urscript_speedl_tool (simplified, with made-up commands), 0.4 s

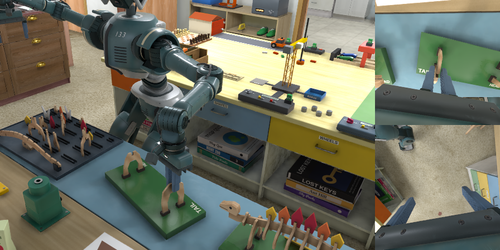R -802 465 1639, 1 100 1, -73 1 -68, 110. L -25 630 786, 0 100 0, -63 0 77, 15. Base. Camera 745, 1 49 87, 100 -3 0

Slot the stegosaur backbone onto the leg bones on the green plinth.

right: speedl(in_tool([0.000, 0.000, 0.000, 0.00, 0.00, 0.00]), a=5)
right: rq_move(0)
left: speedl(in_tool([0.005, 0.013, -0.076, 0.00, 0.00, 0.04]), a=5)
left: rq_move(220)
set_base([0.000, 0.000, 0.000])
